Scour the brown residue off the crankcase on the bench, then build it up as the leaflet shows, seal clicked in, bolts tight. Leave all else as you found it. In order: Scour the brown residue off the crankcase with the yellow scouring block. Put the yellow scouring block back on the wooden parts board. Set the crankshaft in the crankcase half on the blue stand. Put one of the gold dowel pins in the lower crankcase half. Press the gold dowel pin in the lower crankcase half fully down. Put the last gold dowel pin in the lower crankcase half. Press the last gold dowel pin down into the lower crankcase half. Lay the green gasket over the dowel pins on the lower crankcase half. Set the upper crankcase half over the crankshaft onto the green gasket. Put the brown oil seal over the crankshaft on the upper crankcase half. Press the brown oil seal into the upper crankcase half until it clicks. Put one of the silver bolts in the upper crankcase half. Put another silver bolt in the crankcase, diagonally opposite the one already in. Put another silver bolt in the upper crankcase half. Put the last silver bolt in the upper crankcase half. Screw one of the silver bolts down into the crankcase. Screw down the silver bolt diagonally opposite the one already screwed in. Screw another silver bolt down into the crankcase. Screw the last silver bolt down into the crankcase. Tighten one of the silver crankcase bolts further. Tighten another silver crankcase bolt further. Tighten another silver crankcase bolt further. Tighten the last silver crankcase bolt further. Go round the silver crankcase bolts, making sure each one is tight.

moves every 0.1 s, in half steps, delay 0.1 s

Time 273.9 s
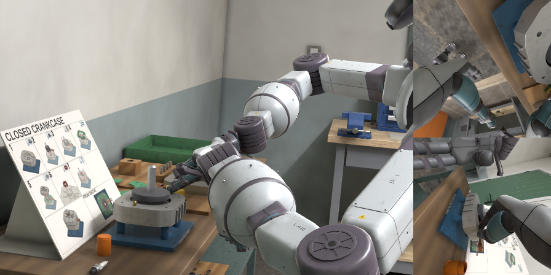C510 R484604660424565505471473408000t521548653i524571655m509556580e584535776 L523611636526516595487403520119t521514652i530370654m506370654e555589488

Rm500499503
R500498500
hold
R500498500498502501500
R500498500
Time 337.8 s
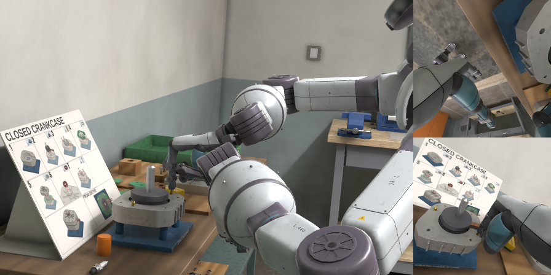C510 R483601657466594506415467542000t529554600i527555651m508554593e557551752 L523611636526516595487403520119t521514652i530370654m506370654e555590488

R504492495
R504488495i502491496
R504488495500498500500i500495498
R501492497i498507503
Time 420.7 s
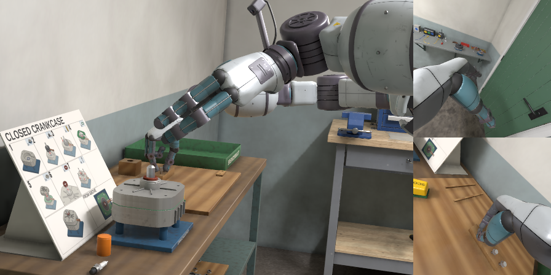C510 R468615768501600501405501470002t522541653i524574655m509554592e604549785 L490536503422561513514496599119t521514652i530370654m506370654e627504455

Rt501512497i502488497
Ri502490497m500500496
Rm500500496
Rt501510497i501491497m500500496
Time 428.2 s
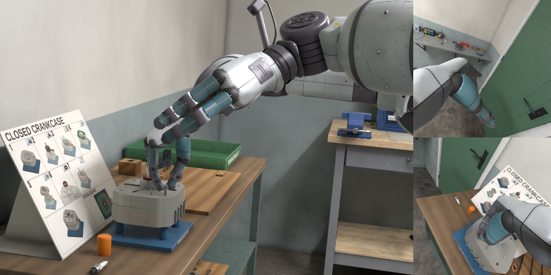C510 R480593625500600500405500470000t522545653i524571654m509555579e547536740 L490536503422561513514496599119t521514652i530370654m506370654e627503455

R500512500
R500510500
hold
hold
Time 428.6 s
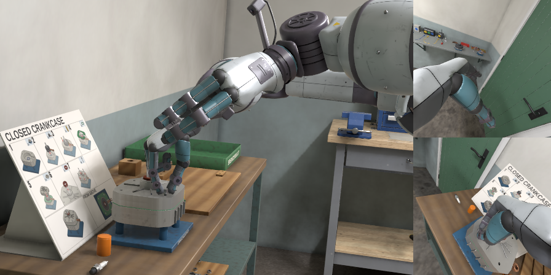C510 R480595625500600500405500470000t522545653i524571654m509555579e547537740 L490536503422561513514496599119t521514652i530370654m506370654e627503455

hold
Rt502507498i501494498
Rt500502500i500498500
Rt500499500i500501500
hold
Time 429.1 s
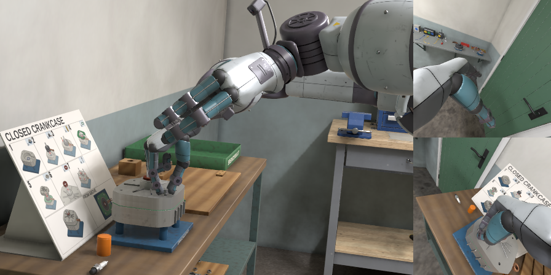C510 R480595625500600500405500470000t521544653i524571655m509555579e547538740 L490536503422561513514496599119t521514652i530370654m506370654e627503455

Ri500501500
Rt501499500i500501500
Rt500497500i499504500
Rt500496500
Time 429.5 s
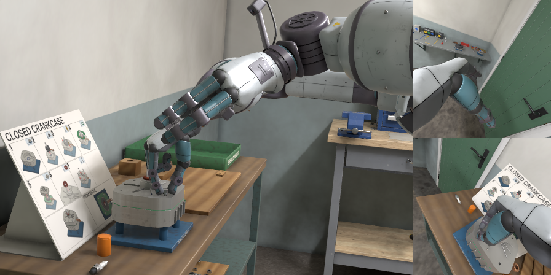C510 R480595625500600500405500470001t521543653i524573654m509555579e547538740 L490536503422561513514496599119t521514652i530370654m506370654e627503455

Ri500502500
Rt500498500i500502500m500499506
Rm500499505
Rt500499500i499502500m500499510
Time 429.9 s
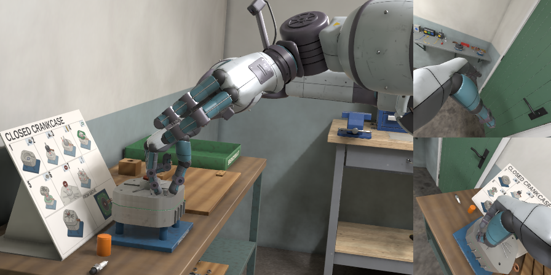C510 R480595625500600500405500470006t521539653i524576654m509555581e547538740 L490536503422561513514496599119t521514652i530370654m506370654e627503455

hold
Rm499501505
Ri500501500m499500503
Rm500500503
R501486502m500500503e501486502
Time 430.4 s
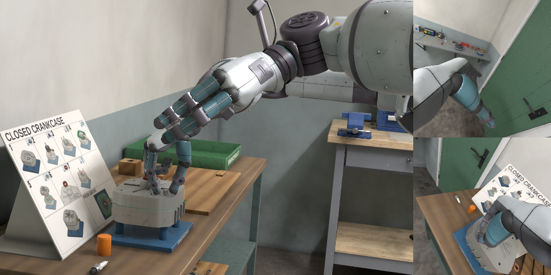C510 R480595625500600500405500470007t521538653i523578655m508554590e547538740 L490536503422561513514496599119t521514652i530370654m506370654e627503455

R500464504t500498500i500501500e502474503
R497452524t500497500i499502500e513470520
R495458558e531478543
R492466589e548484562
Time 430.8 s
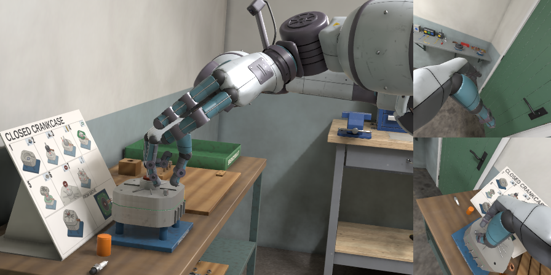C510 R479589626500600501405500470010t521537653i523579655m508554592e548534742 L490536503422561513514496599119t521514652i530370654m506370654e627504455

R493470607e559488573
R493472611e564490574
R492478614500500500500e567494570
R490476613e569494567
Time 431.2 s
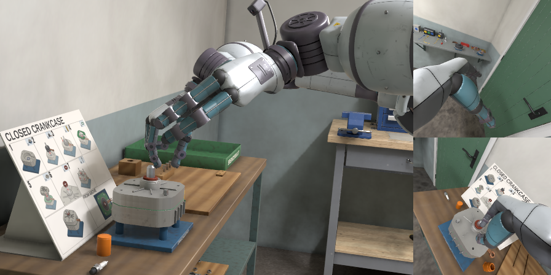C510 R478583646500600500405500470011t521535653i523580654m508554593e559531755 L490536503422561514514496599119t521514652i530370654m506370654e627504455

R491482615e568496561
R492490617e568498556
R491490615
R491494615
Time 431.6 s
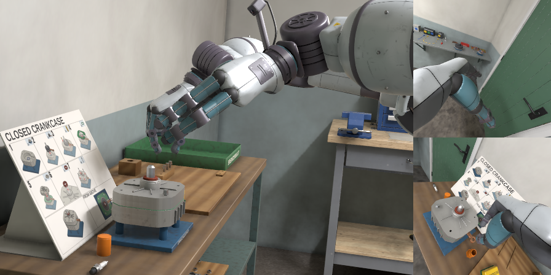C510 R476579669500600500405500470012t521535653i523580655m508554593e573530768 L490536503422561514514496599119t521514652i530370654m506370654e627503455

R491498615
R491498615e560504538
R492502617e558500534
R491500615e553504530
